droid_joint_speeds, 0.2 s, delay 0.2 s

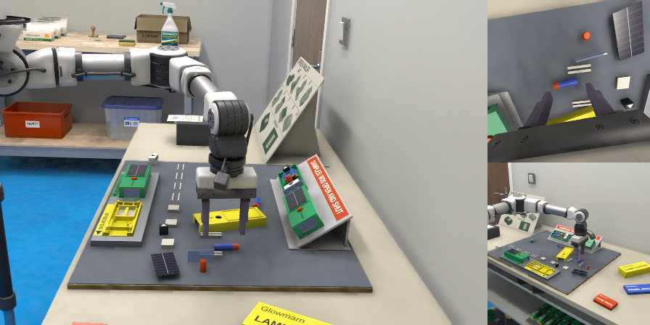R joints -20 91 95 93 89 85 11, 728 -243 877, 0 1 -100, -99 -11 0, 61. Torso joints 649. Base. Camera 695 -1172 1346, 6 94 -33, 100 -5 5

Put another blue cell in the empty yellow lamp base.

[0.00, -0.01, 0.01, 0.00, 0.00, -0.01, 0.00, 0.45, 0.000, 0.000, 0.000, 0.00]
